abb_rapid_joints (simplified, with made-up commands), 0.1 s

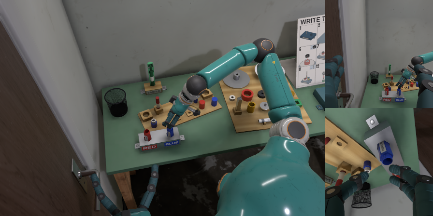R joints 135 70 -90 120 94 -64 -34, 500 -76 128, 38 25 -89, -43 90 7, 38, tips 0 -28 145, 12 27 146, -12 27 147. L joints -15 75 99 134 -55 41 -86, 316 296 428, 77 -63 11, -63 -78 -3, 126, tips 0 75 145, 12 -74 147, -12 -74 147. Torso joints 402. Base. Camera 11 456 1068, 45 -46 -77, -76 -65 -6
T_ROB_R: MoveAbsJ [135.0,70.2,-89.7,119.6,94.3,-63.7,-33.6], v10, fine, tool0;
T_ROB_R: g_MoveTo 37.6;
T_ROB_R: Set_thumb [0.0,-27.8,145.2];
T_ROB_R: Set_index [11.5,26.5,146.3];
T_ROB_R: Set_middle [-11.5,27.2,146.5];
T_ROB_L: MoveAbsJ [-14.8,74.6,99.0,134.0,-55.0,41.1,-85.7], v10, fine, tool0;
T_ROB_L: g_MoveTo 126.1;
T_ROB_L: Set_thumb [0.0,75.1,145.4];
T_ROB_L: Set_index [11.5,-74.1,146.5];
T_ROB_L: Set_middle [-11.5,-74.1,146.5];
Set_torso [402.2];
Set_base [0.0,0.0,0.0];

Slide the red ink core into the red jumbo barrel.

T_ROB_R: MoveAbsJ [131.7,71.9,-88.5,111.6,98.3,-62.8,-43.2], v400, fine, tool0;
T_ROB_R: g_MoveTo 38.2;
T_ROB_R: Set_thumb [0.0,-28.3,145.2];
T_ROB_R: Set_index [11.5,26.3,146.5];
T_ROB_R: Set_middle [-11.5,27.3,146.1];
T_ROB_L: MoveAbsJ [-14.8,74.6,99.0,134.1,-54.9,41.1,-85.7], v10, fine, tool0;
Set_base [0.0,-0.1,0.0];
